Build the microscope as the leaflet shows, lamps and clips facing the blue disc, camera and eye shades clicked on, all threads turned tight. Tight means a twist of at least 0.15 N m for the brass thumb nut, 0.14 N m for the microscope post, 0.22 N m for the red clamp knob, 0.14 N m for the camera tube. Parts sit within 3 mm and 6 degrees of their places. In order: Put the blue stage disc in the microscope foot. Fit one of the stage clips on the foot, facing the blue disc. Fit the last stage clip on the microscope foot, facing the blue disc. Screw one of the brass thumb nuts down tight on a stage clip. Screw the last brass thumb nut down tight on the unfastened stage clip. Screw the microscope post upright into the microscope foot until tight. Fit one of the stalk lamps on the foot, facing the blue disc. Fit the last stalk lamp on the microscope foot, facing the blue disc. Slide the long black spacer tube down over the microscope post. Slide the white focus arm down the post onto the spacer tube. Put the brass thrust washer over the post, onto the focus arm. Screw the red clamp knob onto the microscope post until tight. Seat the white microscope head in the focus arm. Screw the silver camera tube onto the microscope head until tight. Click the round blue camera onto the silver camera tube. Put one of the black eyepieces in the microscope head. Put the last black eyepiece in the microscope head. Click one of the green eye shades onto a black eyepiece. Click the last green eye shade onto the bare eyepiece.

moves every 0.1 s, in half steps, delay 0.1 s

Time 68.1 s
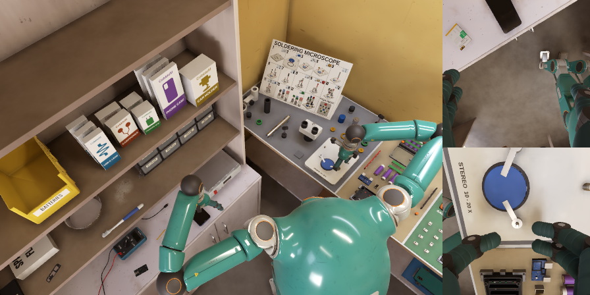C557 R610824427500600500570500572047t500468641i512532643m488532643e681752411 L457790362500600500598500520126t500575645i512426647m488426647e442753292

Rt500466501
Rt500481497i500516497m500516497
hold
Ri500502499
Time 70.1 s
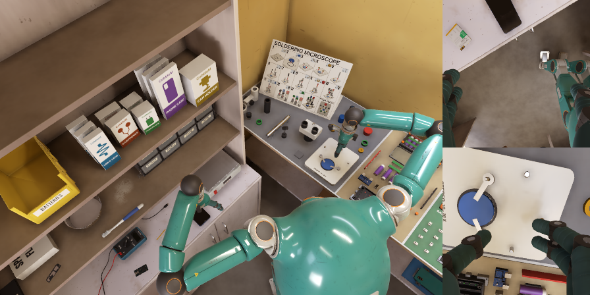C557 R612820446500600499552501586046t500463646i512527647m488526647e678752414 L457790362500600500598500520126t500575645i512426647m488426647e442753292

R505506549500476500500t500502500i500499500m500499500
R505506549500476500500t500503499i500495499m500495499
R505506549502476500500t500504500i500499500m500499500
R505506549502476500500t500503500i500499500m500499500e482504514
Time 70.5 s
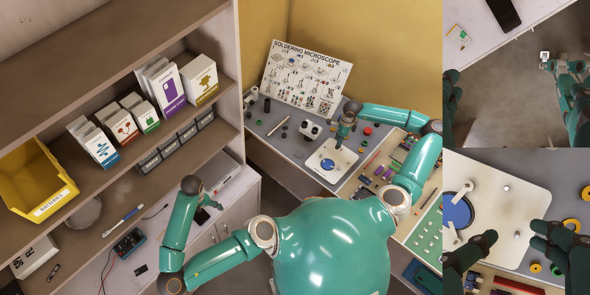C557 R613822457500600499536501593036t500470645i512523646m488523646e675754417 L457790362500600500598500520126t500575645i512426647m488426647e442753292

R505506549502474500500t500506499i500497500m500497500e478500516
R503506549502476500500t500501500i500499500m500501500e480508516
R505506551502476500500t500504499i500498499m500498499e478510518
R505508549500478498500t500501500i500502500m500502500
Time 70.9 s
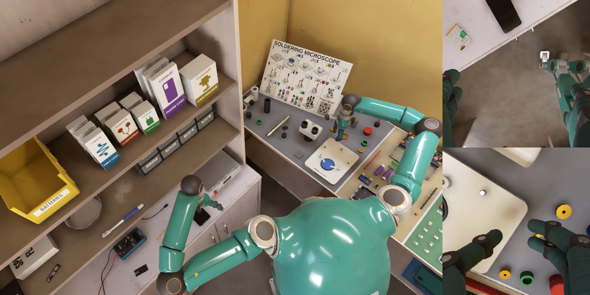C557 R614823468500600500518501598030t500475645i512521646m488522646e671755420 L457790362500600500598500520126t500575645i512426647m488426647e442753292

R505504549502478500500
R505506545502482500500m500502501
R504504541502484500500
R502504536500486500500
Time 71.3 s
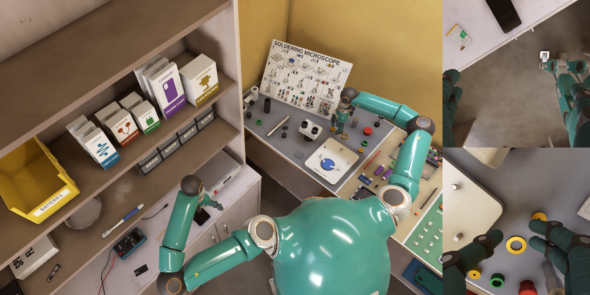C557 R615824478500600500503500600030t500476645i512523646m488523646e666758424 L457790362500600500598500520126t500575645i512426647m488426647e442754292

R502504532500488500500
R501504526502492500500
R502502520502494500500
R502502516
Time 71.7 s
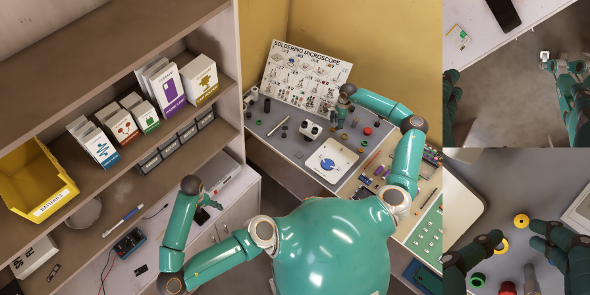C557 R615825484500600500495500600030t500476645i512523646m488523647e662760426 L457790362500600500598500520126t500575645i512426647m488426647e442754292

R501502512500498498500
hold
R500500502
hold
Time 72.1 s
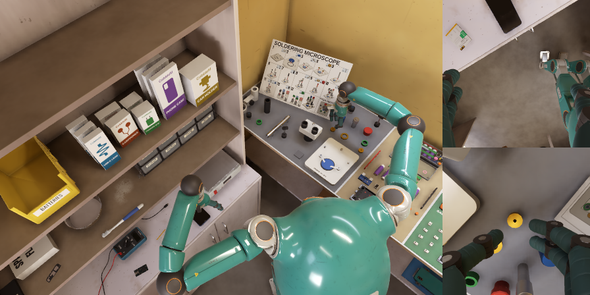C557 R616825487501600500493500600030t500476645i512523646m488523647e660760428 L457790362500600500598500520126t500575645i512426647m488426647e442754292

hold
R498512498500498502500
R498526496
R499540494
R498544496
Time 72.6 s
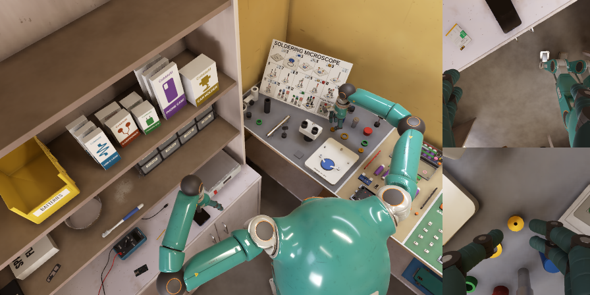C557 R616829486500600500492500600030t500476645i512523646m488523647e660761427 L457790362500600500598500520126t500575645i512426647m488426647e442754292

R498538498
R500528500
R502514500
hold
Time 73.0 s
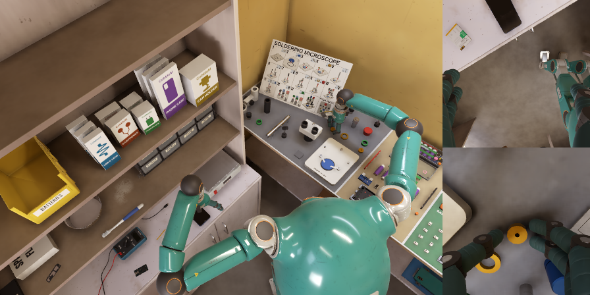C557 R615836486500600500492500600030t500476645i512523646m488523647e660765428 L457790362500600500598500520126t500575645i512426647m488426647e442754292

hold
R500500500
Rt500503501i500497501m500496500
R498500500t500504501i500496501m500495500
Rt500504500i500495500m500495500
Rt500506500i500494500m500495500
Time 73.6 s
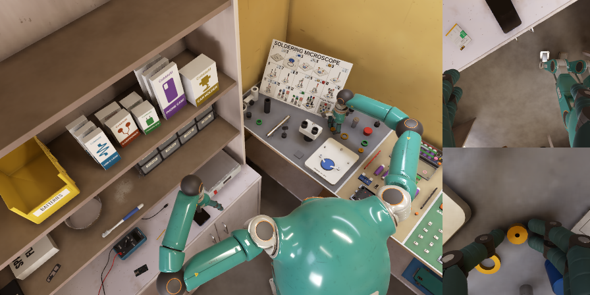C557 R615836486500600500492500600026t500478646i512521647m488521647e660765428 L457790362500600500598500520126t500575645i512426647m488426647e442754292

Rt500506500i500494500m500495500
Rt500505500i500495500m500495500
Rt500503499i500497499m500497499
Rt500509496i500493497m500493497
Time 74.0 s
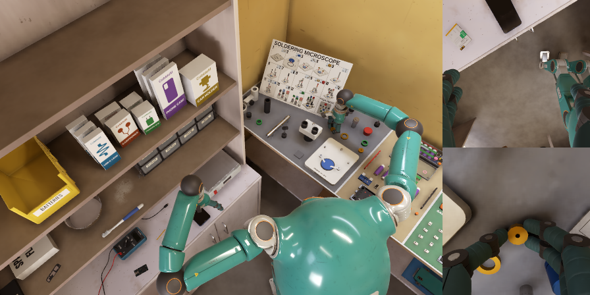C557 R615836486500600500492500600018t500482646i512516647m488517647e660765428 L457790362500600500598500520126t500575645i512426647m488426647e442754292

Rt500515493i500489495m500489495
Rt500517492i500488495m500487495
Ri500488495m500487495
hold
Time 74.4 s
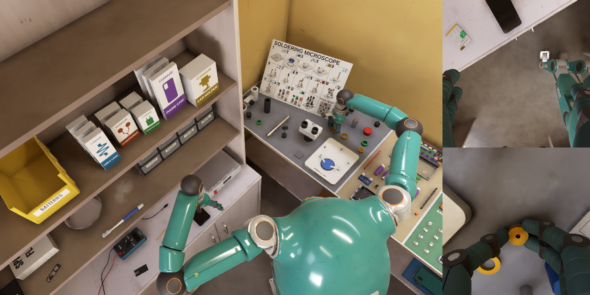C557 R615836486500600500492500600015t500484645i512515646m488516647e660765428 L457790362500600500598500520126t500575645i512426647m488426647e442754292

Rt500515494
hold
R500496500
R502482496
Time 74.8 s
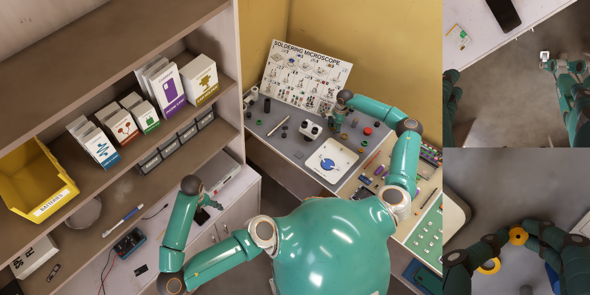C557 R615836486500600500492500600014t500484645i512515646m488516647e660765428 L457790362500600500598500520126t500575645i512426647m488426647e442754292

R506466485502498500500
R515458453502488500500
R526456424500476500500
R530460407500468500500e570462449
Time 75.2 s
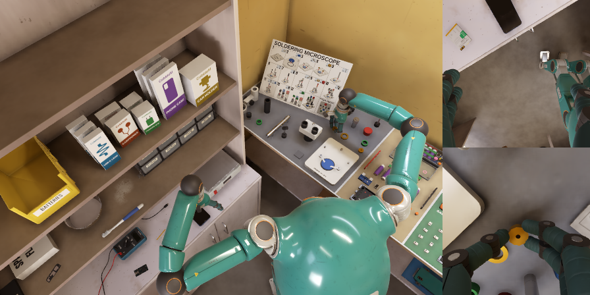C557 R617830481500600501489499599015t500484645i512515646m488516647e665762425 L457790362500600500598500520126t500575645i512426647m488426647e442754292

R525466402498464500500e564464447
R508468408498464500500
R485468420498464500500
R453468434498464500500
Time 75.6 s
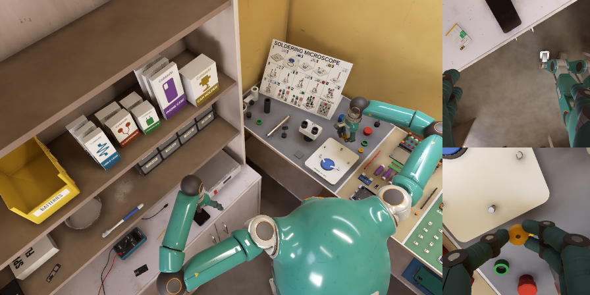C557 R621822461500600501464499593015t500484645i512515646m488516647e679755414 L457790362500600500598500520126t500575645i512426647m488426647e442754292

R429470448498466502500
R408476460498466500500
R397484469500466500500e432494549
R414506477500474500500
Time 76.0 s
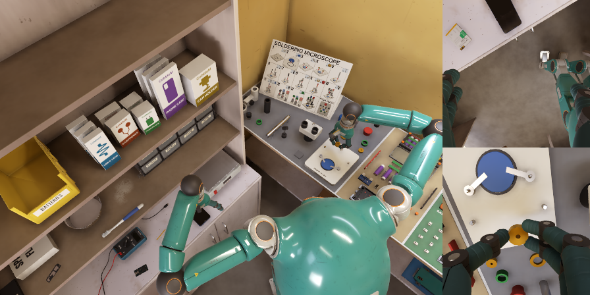C557 R607816449500600500441500581014t500484645i512515646m488516647e674753417 L457790362500600500598500520126t500575645i512426647m488426647e442754292

R441528484498484502500
R471544491
R490544499500498500500
R500528500
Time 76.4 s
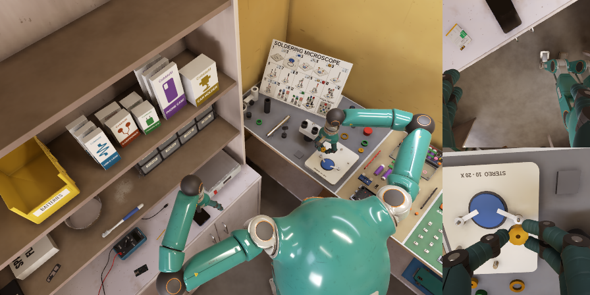C557 R593821445500600500430500572014t500484645i512515646m488516647e664755424 L457790362500600500598500520126t500575645i512426647m488426647e442754292

hold
hold
hold
R500502500
R500504500
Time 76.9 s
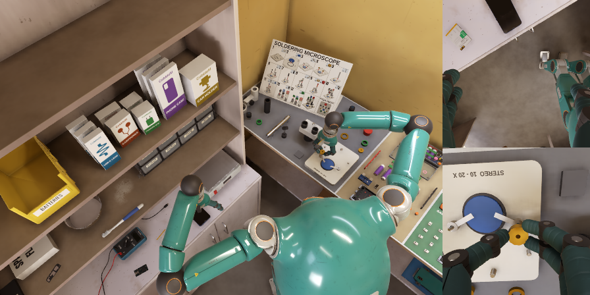C557 R593824445500600500430500572014t500484645i512515646m488516647e664757425 L457790362500600500598500520126t500575645i512426647m488426647e442754292

R498506500
R500508500
R500508500
R500508500
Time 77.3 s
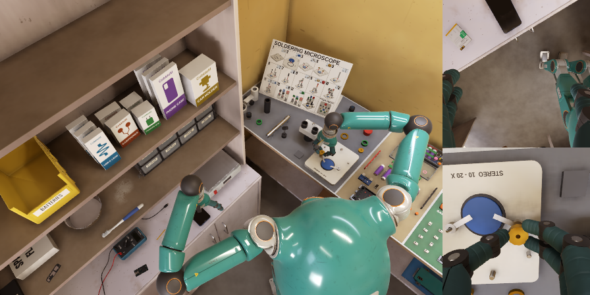C557 R593826445500600500430500572014t500484645i512515646m488516647e664758425 L457790362500600500598500520126t500575645i512426647m488426647e442754292

R500506500
R500506500
R500508500
R500510500
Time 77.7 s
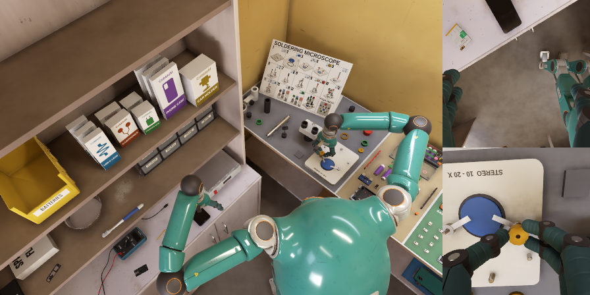C557 R593827445500600500430500572014t500484645i512515646m488516647e664758425 L457790362500600500598500520126t500575645i512426647m488426647e442754292

R500510500i500489496m500486494
R500510500
hold
R500502500
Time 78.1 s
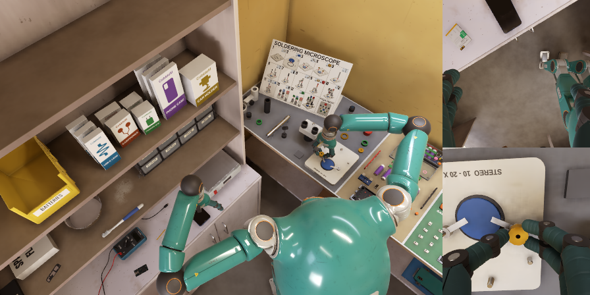C557 R593829445500600500430500572014t500484645i512515646m488516646e664759426 L457790362500600500598500520126t500575645i512426647m488426647e442754292

hold
hold
R500502500500506500500t500523489i500483493m500481492
R500502500500514500500t500526486i500480491m500478490
R500502500500526500500t500527486m500477490
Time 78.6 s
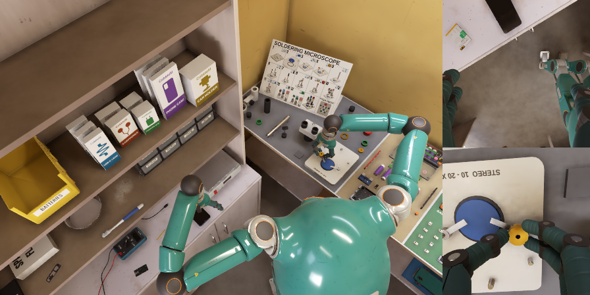C557 R593830445500600500432500574014t500484645i512514646m488516646e664760426 L457790362500600500598500520126t500575645i512426647m488426647e442754292

R500502500500540500500
R500502500498572500500e498494500
R500502500498602500500
R500502502498614498500
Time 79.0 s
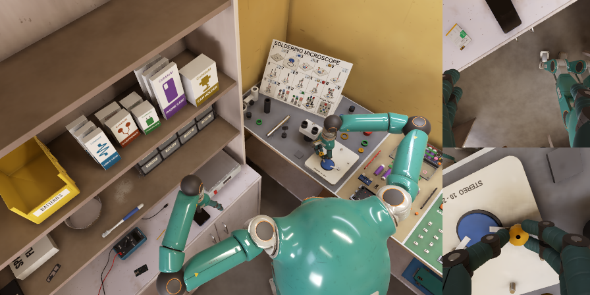C557 R593830445499600500469500595013t500484645i512514646m488516646e664759426 L457790362500600500598500520126t500575645i512426647m488426647e442753292

R500502502498616498500
R500502502498618500500e498494500
R500502502498618500500
R502502502498618500500
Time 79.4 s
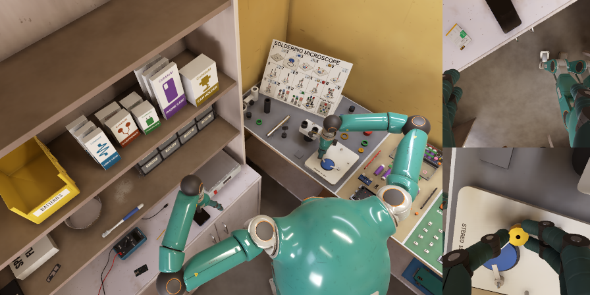C557 R592830445499600500552500585013t500484645i512514646m488516646e663759426 L457790362500600500598500520126t500575645i512426647m488426647e442753292

R502502502498618500500
R502502502498616500500e500496500
R502502502496618498500
R502502502496618498500
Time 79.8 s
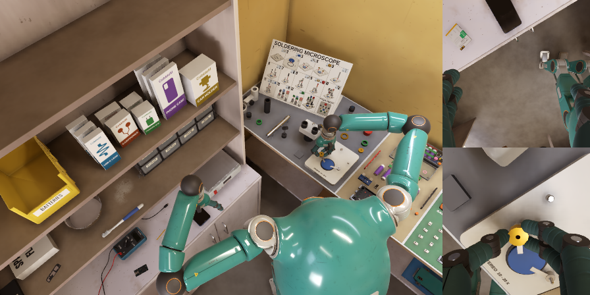C557 R592830446499600501599501515013t500484645i512514646m488516646e663758426 L457790362500600500598500520126t500575645i512426647m488426647e442753292

R504502500498616500500e500492498
R504502500498616500500
R504502500498618500500
R504502498498618498500
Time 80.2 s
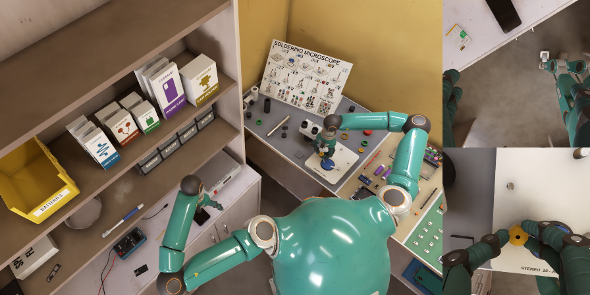C557 R593830446499600500575500434013t500484645i512514646m488516646e663757426 L457790362500600500598500520126t500575645i512426647m488426647e442753292

R504502498498618498500e498494500
R502502498498616498500
R502502498498616500500
R502502498498618500500
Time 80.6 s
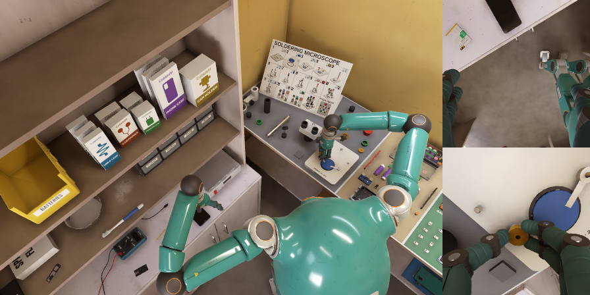C557 R593830446500600500497500400013t500484645i512514646m488516646e663756426 L457790362500600500598500520126t500575645i512426647m488426647e442753292

R502502498498618500500e500492498
R500502498498616500500
R500502498498616498500
R500502498498618498500
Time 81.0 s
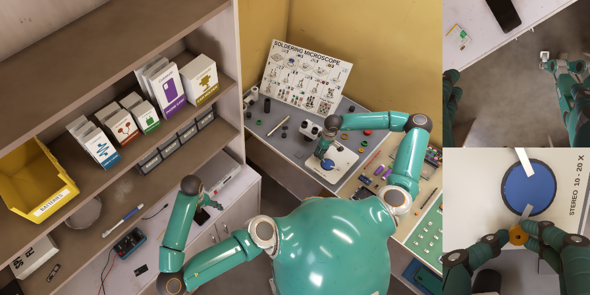C557 R593830446499600500422500438013t500484645i512514646m488516646e663755425 L457790362500600500598500520126t500575645i512426647m488426647e442753292

R500502498498610500500e498492500
R500500498498568500500
hold
R500502500500504500500
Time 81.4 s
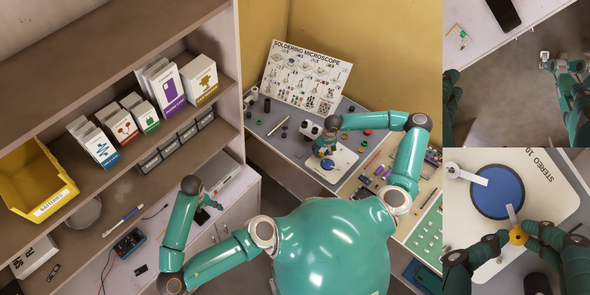C557 R593830445500600500400500496013t500484645i512514646m488516646e663754425 L457790362500600500598500520126t500575645i512426647m488426647e442754292

hold
hold
R500502500500498500500t500520491i500486495m500482493
R500502500500494500500t500507497i500495498m500494498
R500502500500490500500t500499500i500501500m500501500
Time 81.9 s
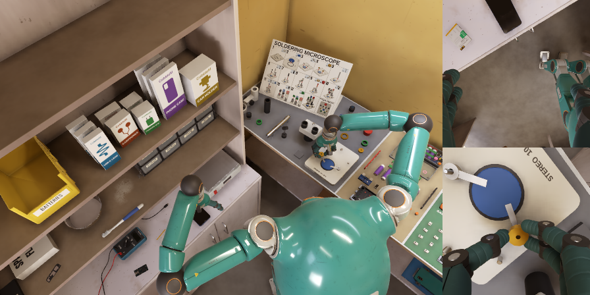C557 R593830445500600500400500497013t500484645i512514646m488516646e663754425 L457790362500600500598500520126t500575645i512426647m488426647e442754292

R500502500500486500500t500498500i500502500m500502500
R500502500500476500500t500497500i500502500m500503500
R500502500500462500500t500496500i500503500m500504500
R500500502502430500500t500495500i500505500m500504500
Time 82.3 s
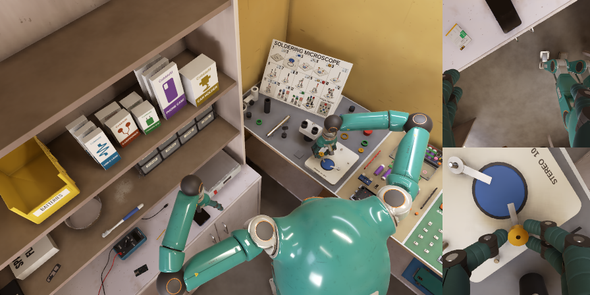C557 R593830445500600500401500485019t500481645i512517646m488519646e663754425 L457790362500600500598500520126t500575645i512426647m488426647e442754292

R500498502502400502500m500503500
R500498502502388502500m500501500e498500500
R500498502502384500500
R498498502502384500500
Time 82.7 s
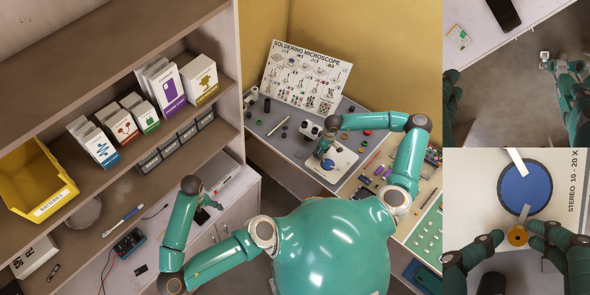C557 R593830446499600500431499428028t500477645i512521646m488522647e663755425 L457790362500600500598500520126t500575645i512426647m488426647e442754292

R498502500502382500500
R498500500502384502500e496500502
R498500500502384502500
R498498500502382500500
